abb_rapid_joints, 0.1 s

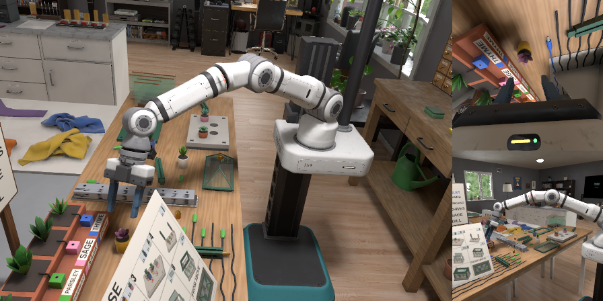R joints 54 60 47 21 52 134, 586 -625 134, 44 -14 -89, 31 95 0, 54. Torso joints 534. Base. Camera 1294 -432 733, -86 6 -50, 3 100 8
MoveAbsJ [54.3,60.5,47.1,20.7,51.5,133.6], vmax, fine, tool0;
g_MoveTo 54.1;
Set_torso [533.8];
Set_base [0.0,0.0,0.0];

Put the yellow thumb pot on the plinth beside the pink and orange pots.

MoveAbsJ [54.2,61.7,47.3,21.4,49.4,133.0], vmax, fine, tool0;
Set_base [0.1,0.0,0.0];
